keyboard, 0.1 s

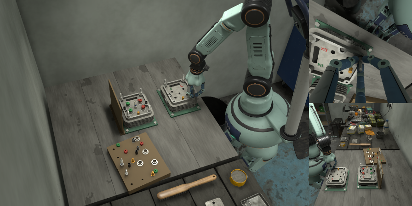R 203 1196 1196, 1 100 0, 30 0 -96, 10, tips 0 -14 146, 12 6 147, -10 6 147. Base. Camera 1287, 0 73 69, 100 -1 0

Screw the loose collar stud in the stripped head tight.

> e11 x10
